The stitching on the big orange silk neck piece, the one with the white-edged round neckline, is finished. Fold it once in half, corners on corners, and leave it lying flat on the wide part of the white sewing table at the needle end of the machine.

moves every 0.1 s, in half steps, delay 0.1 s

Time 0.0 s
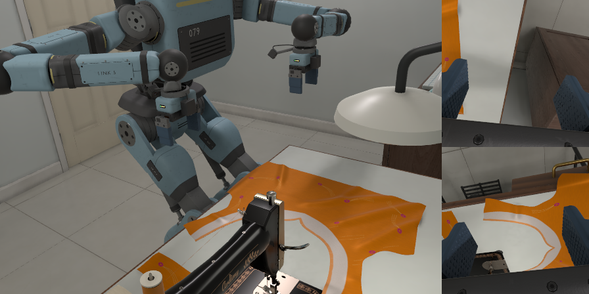C526 R467607483500600500560500580094e367556478 L558603552500600500560500580094e605569639

hold
R501502497501504497500 L495502496501504497500
R501504490502512492495 L486504492502512492495
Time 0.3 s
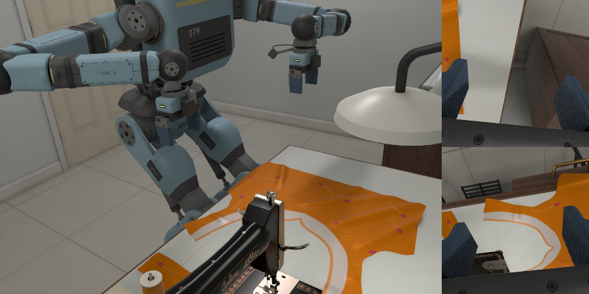C526 R467607483500600500560500580094e367556478 L558603552500600500560500580094e605569639

R501508483502522485500 L476508489502522485500
R501512478502532480490 L469514484502530480495
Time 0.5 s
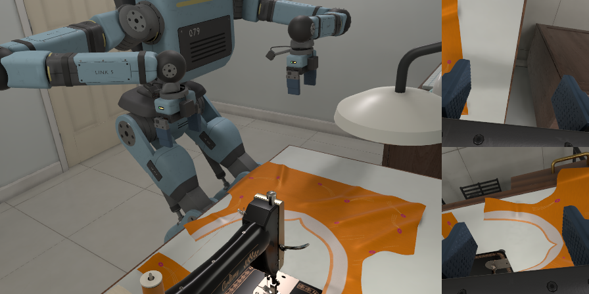C526 R467608482504600501565497576094e366554478 L556604551504600501565497576089e604569637

R501518476504538476500 L461520479504538476500
R504524472504542472496 L457526477504544472496
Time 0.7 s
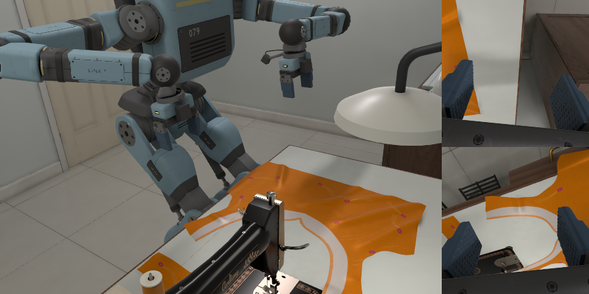C526 R467610479512599500574491567084e364548480 L552606549513599501573490567084e602567633

R503530470504544469500 L458532474503546470500
R503532470504546469495 L458536474504544472495
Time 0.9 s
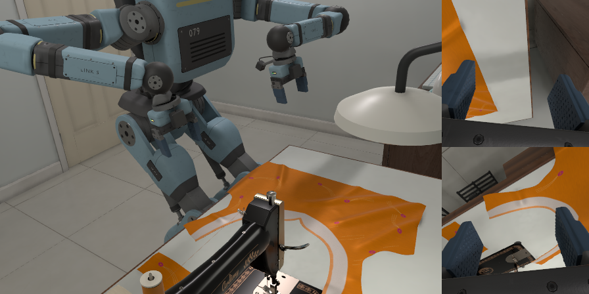C526 R468613476523597499582481553080e362541481 L548609546524597499582480553080e599565627

R503534470504546469500 L459538476505544471500e466478446
R503538470503544470495 L462540477504546469495
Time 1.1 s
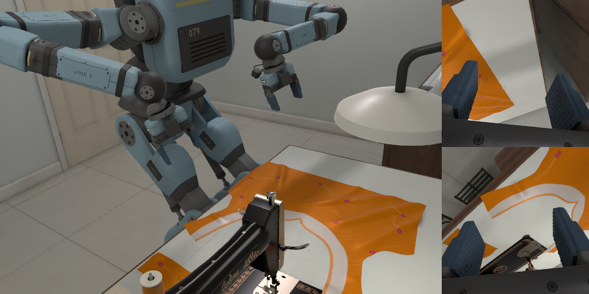C526 R468616473534594496588470538075e361536483 L543613543534594496587470538075e596564621

R503540470503544470500 L462544477503546470500
R502542473504546469496 L462546477504544472496
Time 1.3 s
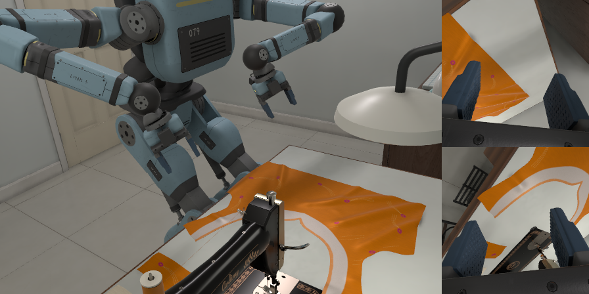C526 R468621469543590490589460522070e360534484 L539618541544589491589459522070e592561615

R502544473504546469500 L465548477504544472500
R502548473504546472495 L466554479504546472495
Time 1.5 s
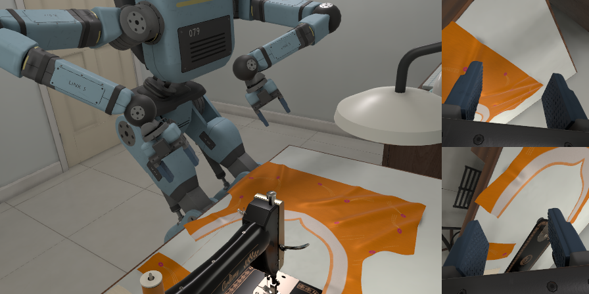C526 R469626466551584483586449506066e360534484 L535623538551585484586449507066e587561609

R500556474504546472500 L467562481504546472500e454496456
R499562475504544472500 L468568480504544472500
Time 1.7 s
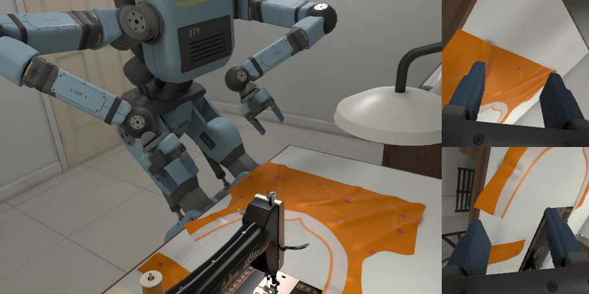C526 R469631463556579475580441491061e360538483 L531629536557579476580440491061e583561604

R500552481504536476497 L475556483502534477497
R503530489502522485500 L485536491502520487500
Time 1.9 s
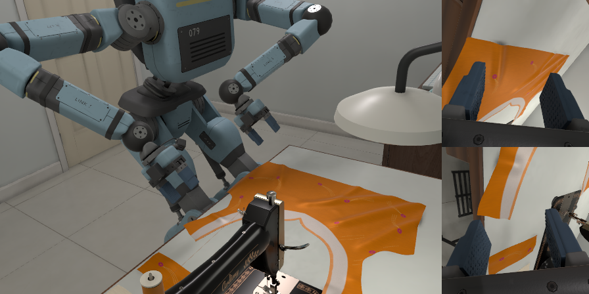C526 R469638461559574468571433478058e360544482 L528637533560573467570432478058e577561600

R501516494499512491500 L493520497500512493500
R500512496499510494500e500518500 L494514499501510494500e493502497
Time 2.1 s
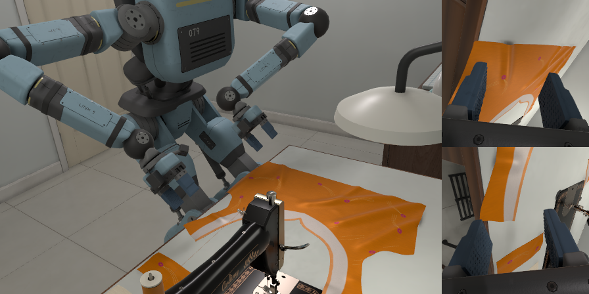C526 R469641460561571464566430473058e361547482 L527640533561571464566430474058e574562597

R499514494501510494500e498520501 L493514497501508494500e496512500
R501512494501508494500e500518500 L494516494501508494500e494520501
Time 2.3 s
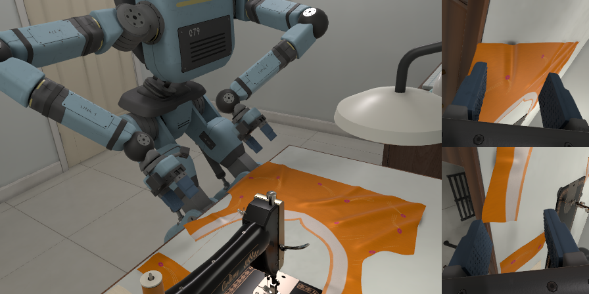C526 R469642460561570462564428471058e361549481 L526641532561569462563428471058e573562597

R501510497501506497500e500512500 L495516496501508494500e494520501
Re498508501 L494516499500508496500e494518501
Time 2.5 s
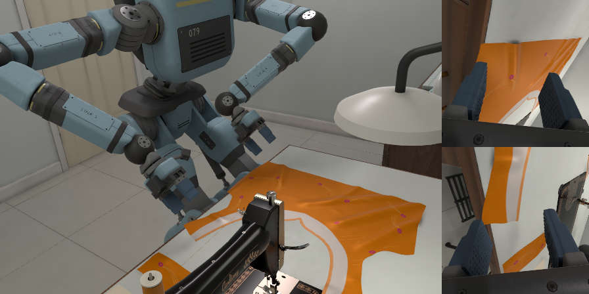C526 R469644459561569461561427469058e361550481 L525643532562568461561427468058e573564597

L494514499500508496500e496516500
L496508498
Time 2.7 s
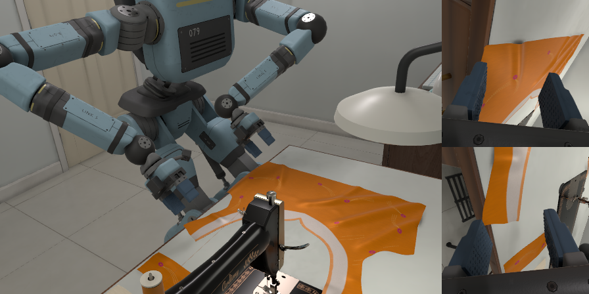C526 R469644459561568460561427469058e361551482 L525645532562567459558426467058e572566597

R498504501500500500500
R500502500
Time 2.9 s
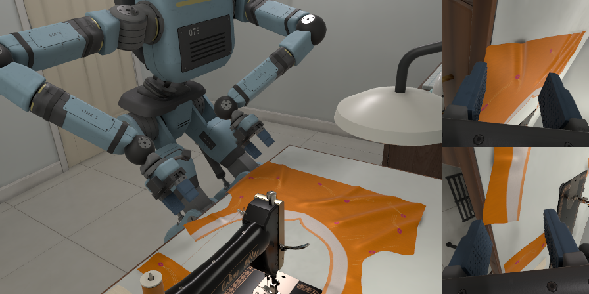C526 R469644459561568460561427469058e361551482 L525646531562567458557426466058e572568597

hold
hold
hold
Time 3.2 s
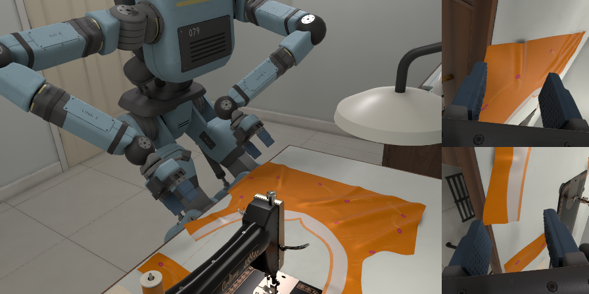C526 R469644459561568460561427469058e361551481 L525645531561567458557426466058e572568597

hold
Re497504502
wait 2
